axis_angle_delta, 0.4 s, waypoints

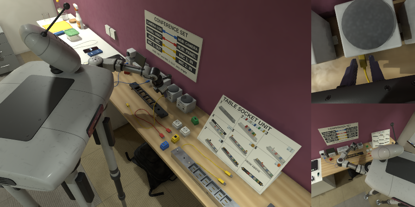R 668 -363 41, 26 -26 -93, -69 -72 1, 27. Base. Camera -460 -492 1007, 72 12 -68, 16 -99 0

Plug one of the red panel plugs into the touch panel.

position: -2.6 1.9 5.1; rotation: 0.12 0.06 -0.99 3.0; gripper: 3.3
base: 0.0 0.0 0.0
